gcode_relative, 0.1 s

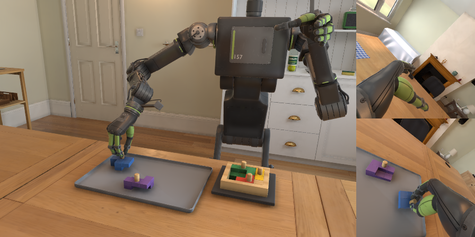R 478 -401 819, 4 -2 -100, 90 -43 5, 7, tips 15 35 124, 23 57 125, 6 59 125, -9 40 58, -21 40 52. L 506 106 1239, 68 -71 -18, -73 -69 -2, 96, tips 15 12 123, 21 -106 124, 4 -106 125, -13 -107 122, -28 -104 102. Camera 1300 -6 1226, -93 -22 -30, -24 97 2

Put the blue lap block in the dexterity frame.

T1 G91 G1 X0.0 Y0.2 Z12.6 A0.0 B0.0 C0.0 S0.0
T1 M100 (ring) -0.9 0.4 -1.0
T1 M100 (little) -0.3 0.9 -0.9
